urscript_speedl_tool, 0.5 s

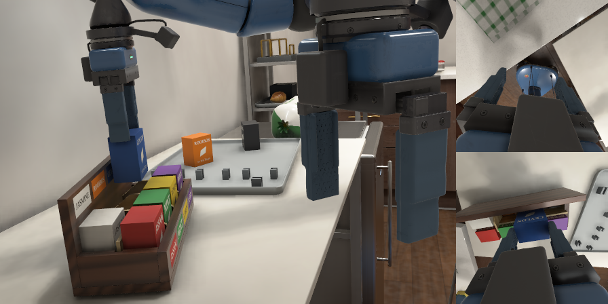R -170 113 698, 1 100 2, 0 -2 100, 61. L 94 123 331, 0 100 0, -42 0 91, 94. Base. Camera 287, -2 23 97, 100 8 0

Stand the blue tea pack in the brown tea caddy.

speedl(in_tool([0.004, -0.009, 0.008, 0.00, 0.01, 0.03]), a=5) # right
rq_move(96) # right
speedl(in_tool([0.000, 0.000, 0.000, 0.00, 0.00, 0.00]), a=5) # left
rq_move(0) # left
set_base([0.000, 0.000, 0.000])
